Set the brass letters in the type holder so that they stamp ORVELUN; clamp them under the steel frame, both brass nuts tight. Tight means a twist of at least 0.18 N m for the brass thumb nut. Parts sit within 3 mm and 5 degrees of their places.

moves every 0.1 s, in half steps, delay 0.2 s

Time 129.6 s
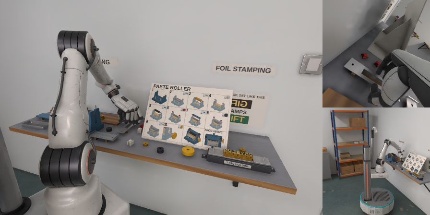C519 R456611485502600500595498470018t524538655i524594657m509561596r486557586l471556578e433502398

R501498499m500501497r499501497l500501497
R501494499
R500486497i502485493m500502498r500502498l500501498
R500472497
R499456493500498500500
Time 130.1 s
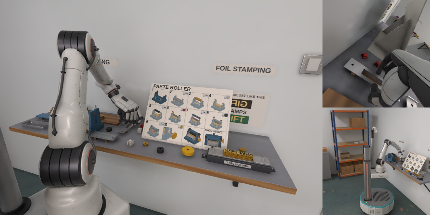C519 R456611485502600499595498470019t524538655i525594657m509562591r486558581l469558573e433502398

R498438486500492500500m500501499r499502499
R493424477500484500500
R489412467500478497500
R490410461500470497500
R493408456499464499500
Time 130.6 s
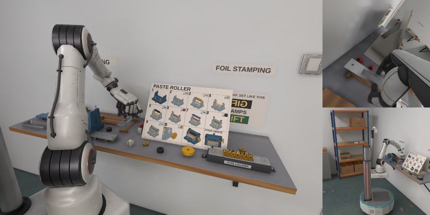C519 R455598483502600500597498477020t524538655i524594657m509564589r485561579l469559572e433498389

R505410455499458499500
R524418457500456497500
R545428463500454497500
R566438468500450497500
R581444474502450496500
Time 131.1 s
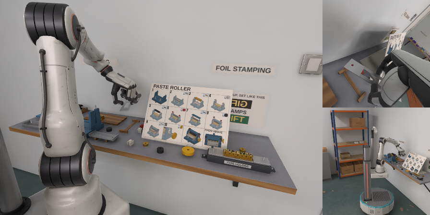C519 R457572471504600501599496517020t524538655i524594657m509564589r485561579l469559572e437489356

R587448474502450496500
R588452475502452496500
R586454477503454497500
R585462475503460497500
R583472469504468496500
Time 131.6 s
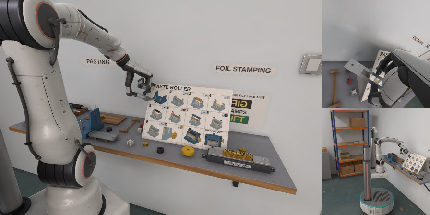C519 R477560465505600503582494557020t524538655i524594657m509564589r485561579l469559572e436490338

R583484461504476496500
R585496454503482497500
R588504448501486499500
R592510444501488499500
R593514442501490499500
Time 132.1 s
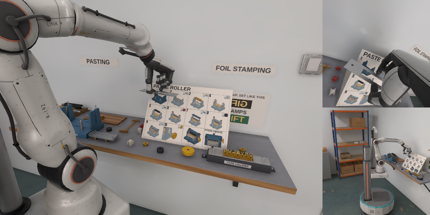C519 R499554457505600506562492578020t524538655i524594657m509564589r485561579l469559572e427492334

R588518440500490500500
R587526441499488499500
R581536444500486497500
R575548446500484497500
R571558447500484497500
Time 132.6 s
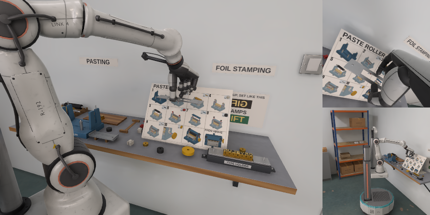C519 R524559442504600508552491585020t524538655i524594657m509564589r485561579l469559572e427490343

R567564449500484497500
R564566448499484499500
R565564450499484499500
R568560450499488499500
R571550450499492499500
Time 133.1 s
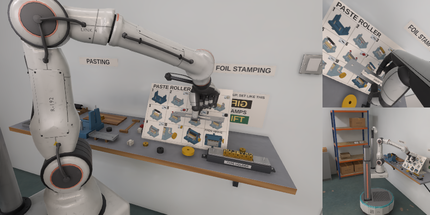C519 R544575428503599510538490592020t524538655i524594657m509564589r485561579l469559572e440489353

R574542450499494499500
R578536449
R578532449
R572530452
R563530460
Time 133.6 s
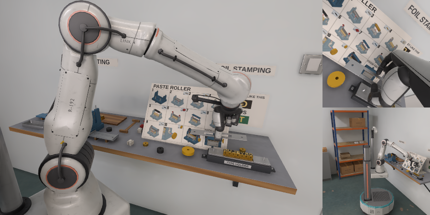C519 R564589414503599510530490595020t524538655i524594657m509564589r485561579l469559572e462493356

R553528466
R535524477
R519518486
R507512493
R500506500
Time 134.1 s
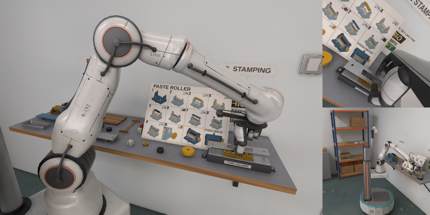C519 R581597404502599510531490595020t524538655i524594657m509564589r485561579l469559572e478499355

hold
R497498500
R497496500501500499500
hold
hold
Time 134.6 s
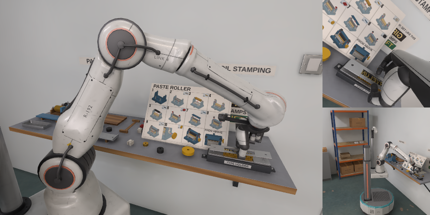C519 R582600403503599510531490595020t524538655i524594657m509564589r485561579l469559572e479500355

R497500497507498502500
R495504494518496502500
R498506494520496501500
R497506497511498501500
R499504501
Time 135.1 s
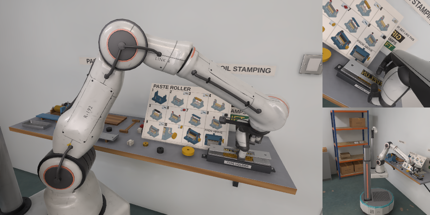C519 R581600403502599516529484594020t524538655i524594657m509564589r485561579l469559572e481500354

R499500501
R500498503
R500498503
R500500503
R498500504
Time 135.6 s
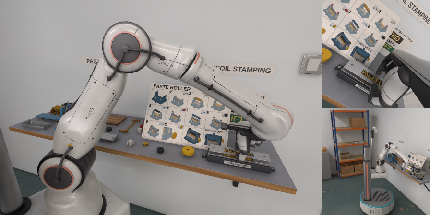C519 R582601404502598521529479594020t524538655i524594657m509564589r485561579l469559572e483501354

hold
R500498503496500501500
R500498503491500502500
R499500501487500503500
R497502500487500503500
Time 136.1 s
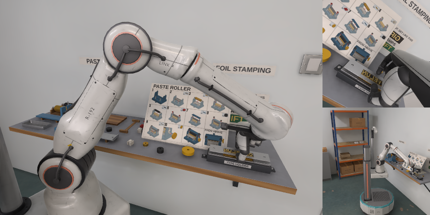C519 R582602404501598520529480594020t524538655i524594657m509564589r485561579l469559572e483502354

R497504500487500503500
R499504501487500503500
R499506501490500504500
R499506501493500501500
R499504499
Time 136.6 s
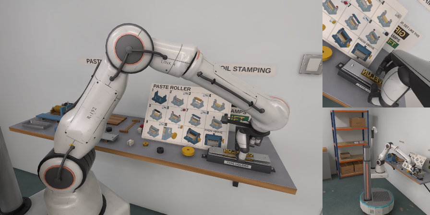C519 R582603404498600508529493595020t524538655i524594657m509564589r485561579l469559572e483502356

R497502500
R497500500500500500500
Rt500516494i503484493
hold
hold
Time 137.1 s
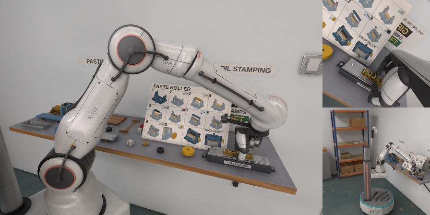C519 R582605404497600505529496596020t524538655i524594657m509564589r485561579l469559572e484502357

R499500499t500508497i501492496
Rt501500500i499500500
Rt500499500i500501500
Rt500498500i500502500
Rt500497500i500503500
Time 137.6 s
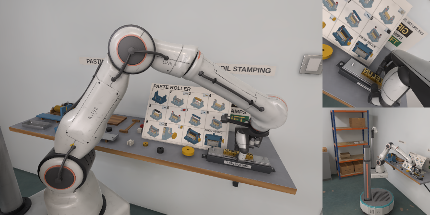C519 R582605404497600505529496596020t524538655i524594657m509564589r485561579l469559572e484502357

Rt499495500i499505500m500499503r500499502l500499502
Ri499505499m500498509r500498506l501498505
Rm500497511r500498505l500498504
Rm500499510r500498509l501498507
Rm500500507l501499505
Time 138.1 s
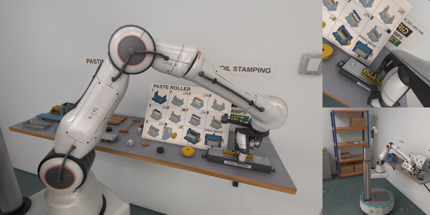C519 R582605404497600505529496596027t523533655i523600657m509562595r486559584l469557576e484502357

Rt500501500i500499500r500499506l501500504
Rm500501503r500500503l501500502
Rr500500503l501500503
hold
R497496500l500500502
R497490500
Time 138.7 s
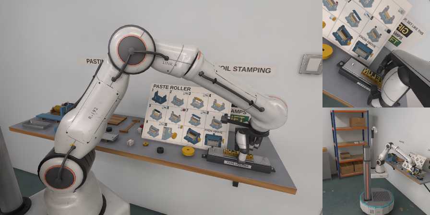C519 R582605404497600505529496596027t523533655i523600656m509562605r486557593l470556583e484502357

R499478501
R500464503500498500500
R506460510500494500500
R517464525499486499500
R530482543499474499500
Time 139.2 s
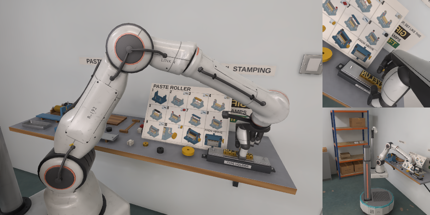C519 R582600404497600505528496596027t523533655i523600656m509562605r486557594l469556585e483502357

R545502562497464497500
R553522571497460497500
R550534571500462497500
R542540559500466497500
R529542541500476497500
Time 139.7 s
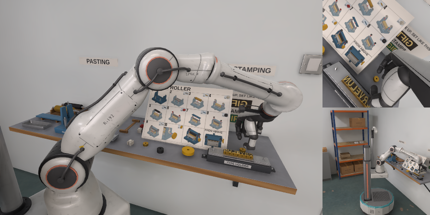C519 R593599419498600502499498600027t523533655i523600656m509562606r486557594l469556585e497513363

R517534525502486496500
R506524510
R500510503
R500502500
hold
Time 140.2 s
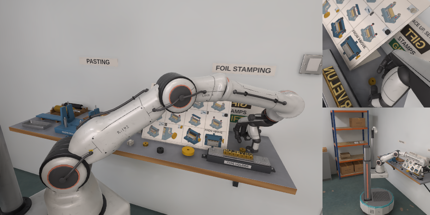C519 R599609427499600502483498598027t523533655i523600656m509562606r486557594l469556585e511530369

R497498500500500500500
hold
R497498500
hold
hold
R497498500
hold
R496498501
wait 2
R499506499
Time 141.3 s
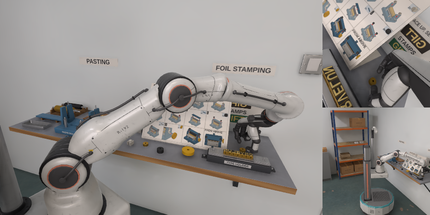C519 R599609428499600502483498599027t523533655i523600656m509562606r486557594l469556585e511530370

R497516497
R497522497
R499520499
R497514500
R497508500
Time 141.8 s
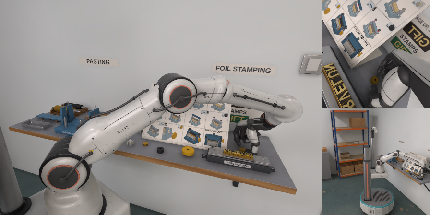C519 R599614427499600502483498599027t523533655i523600656m509562606r486557594l469556585e511531370

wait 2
R497496500t501507500i501495500
R497492500t501513500i501489500
Rt501512499i501488500
Rt500508499i501488500
Rt500504500i501495500
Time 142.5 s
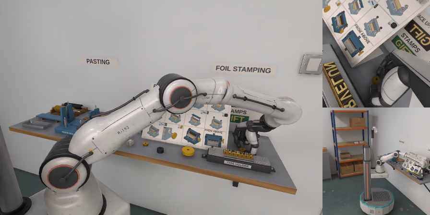C519 R598614427499600502483498599018t524540655i524595656m509562606r486557594l469556585e511531370

R499498499t500493500i500499499
Rt501497498i501497497m500500497r500500497l501500497
Rt501502497i501494496m500499495r500500496l501501496
Rt501509497i502490497r500500496
Rm500500495r500500496l501501496
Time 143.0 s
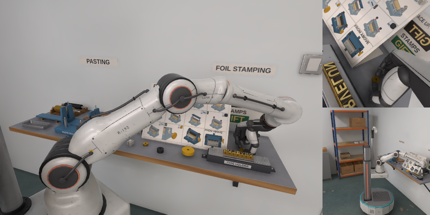C519 R599614427499600502483498599012t524541654i525586656m509562605r486557593l469556584e511531370

Ri501492498m500500495r500500496
R497496500t501509497i501492497m500500496r500501496l501501497
R497492500t501510497m500500496r500501496l500501497
R497482500i501491497m500500496r500501496l500501497
R497470500m500500496r500501496l500501497
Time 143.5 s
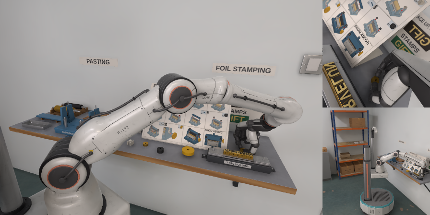C519 R599614427499600502483498599008t525542654i526583656m509562596r486557587l470557578e511531370

R499454499m500501496r500501496l500501497
R499440493499504499500
R501434477499510499500m500502498r499502498
R505442461500518500500
R512458436503528500500
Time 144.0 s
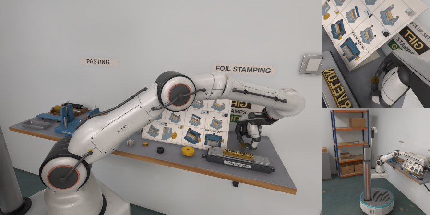C519 R599604427500600502484498599009t525543655i525583657m509563590r486559581l469559573e509528369

R516472413501538499500
R517486405500542500500
R516496413500540500500
R514508426499532499500
R507514451499522499500
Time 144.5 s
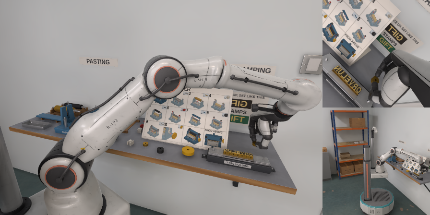C519 R603595409500600502512497599009t525543655i525583657m509564589r485560580l469559573e502517360

R501516475499512499500
R499512490499504499500
R499506499
hold
hold
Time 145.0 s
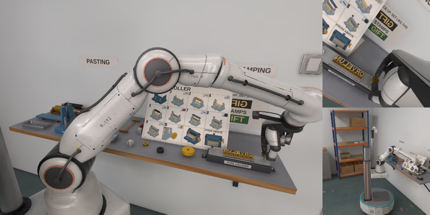C519 R605598397501600502531497595009t525543655i525583657m509564589r485560580l469559573e498513355

hold
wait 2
R496498504
R495500507
R497502505
R497502500
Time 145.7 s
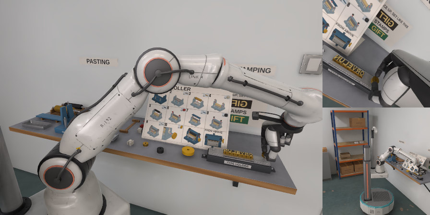C519 R605599397501600502531498595009t525543655i525583657m509564589r485560580l469559573e498513356

R499502499
R499502499
R497504500
R497504500
R497504500
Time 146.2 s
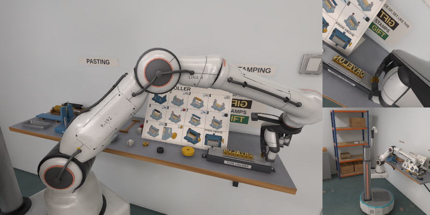C519 R605600398501600502531498595009t525543655i525583657m509564589r485560580l469559573e499513356

R497504500
R497504500
R497502500
R497502500
hold
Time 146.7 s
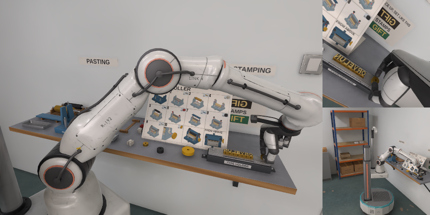C519 R605602398501600502531498595009t524543655i525583657m509564589r485560580l469559573e499514356

hold
R497502500t500505498i501495497
Rt500499500i500499500
Ri500501500
Rt500498500i500502500
Rt500498500i499503500
Rt500497500i499503500
Rt500492500i499511500m500499506r500499502l501498503
Ri499511500m500499508r500497509l500498504
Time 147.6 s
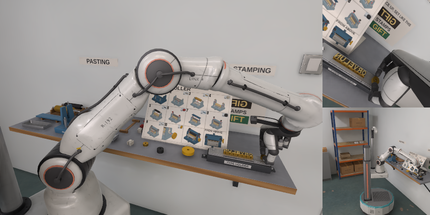C519 R605603398501600502531498595013t524540655i525585657m509564589r485560580l469559573e499514356

Rt499498500m500500508r500498508l501497508
Rt500503500m499500508
Rt500503500m499499507r500500503l500500504
Rm500499506r500500503l500500503
R499500493r500500503
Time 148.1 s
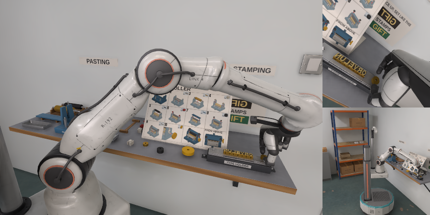C519 R605603398501600502531498595022t524536655i524597657m509563601r486558589l469556581e499514356

R501504480r500500503l501500502
R518504487l501500502
R544500517
R546500531r500500501
R522500518
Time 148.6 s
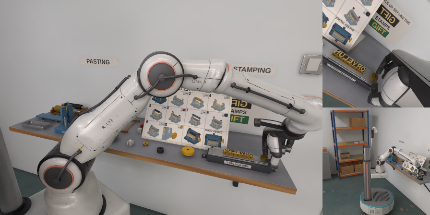C519 R608604396501600502531498595021t524537655i524597657m509562605r486557593l470556584e501515355

R503496503500500500500
hold
hold
R492498515501500499500
R484496525
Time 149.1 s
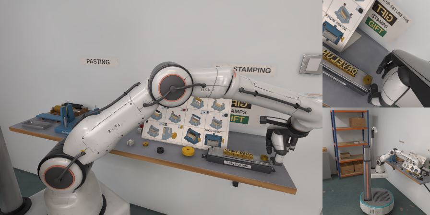C519 R613604399500600502531498595021t524537655i524597657m509562605r486557594l470556585e506522357

R479496513
R478496493
R472498487t504502500
R466498492t505502500
R466496506t506502500
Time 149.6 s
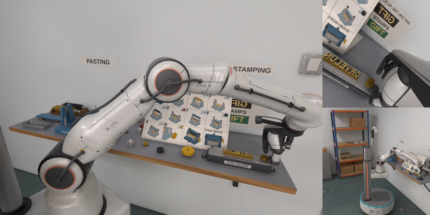C519 R609604400501600502530498595023t520535655i524597657m509562605r486557594l470556585e503517357

R471498518t506504499
R480498529500500500500t505506498
R488498529t503507498
R484496509t500508498
R477496480t498507498
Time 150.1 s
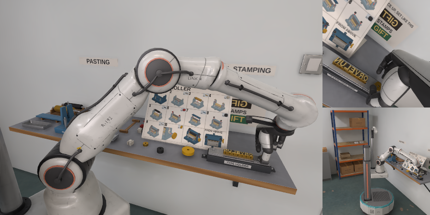C519 R603604403501600503530497595025t527533656i524597657m509562605r486557594l470556585e499513357

R504496453t498502499
R537498445t498498501
R559500479t498496501
R560500522
R529500541t499499500
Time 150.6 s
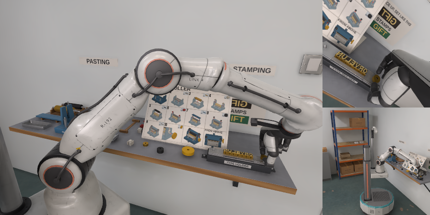C519 R607604395501600503530497595019t525539654i524597657m509562605r486557594l470556585e499514355

R497498535
R481494512
R476494492
R471498488t504501500
R466498495
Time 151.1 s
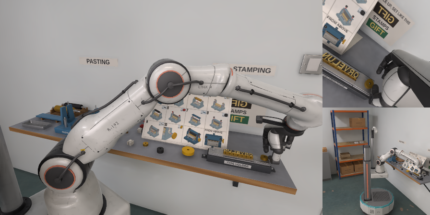C519 R611604401501600502530498595021t520537655i524597657m509562605r486557594l470556585e504519357

R465498509t507502500
R471498518
R480498529t506506499
R487498530
R481498512t501508498
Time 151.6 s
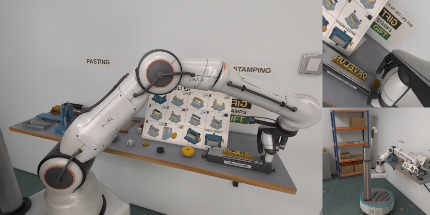C519 R604604402501600503530497595026t527532656i524597657m509562605r486557594l470556585e499514357

R477498483t498507498
R504496453t497502499
R537496445t497498501
R559500479
R560500522
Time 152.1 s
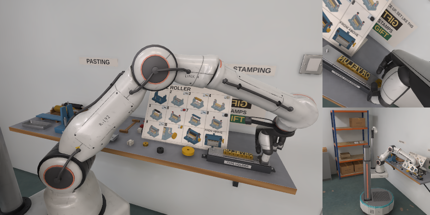C519 R605604396501600502530497595018t525540654i524597657m509562605r486557594l470556585e499514355

R529500541t499499500
R495496537
R479494513i500499500
R476496492
R472498487
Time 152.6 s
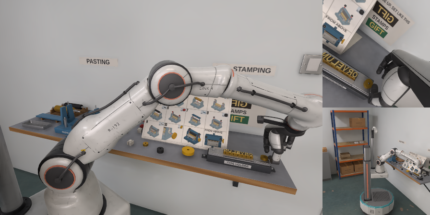C519 R611604402501600502530498595022t521536655i524597657m509562605r486557594l470556585e505520358

R468498494t506500500
R474498501
Rt507503499
Rt505504499
Rt504505499
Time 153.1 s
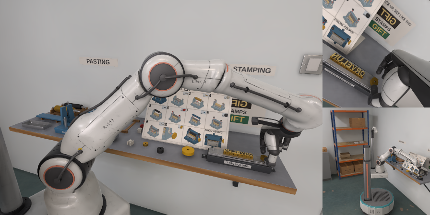C519 R607604399501600503530497595024t524534655i524596657m509562605r486557594l470556585e501515356

Rt502506499
R493498507t501507498
R484498515
R479498524t501507498
R484496533t501508498
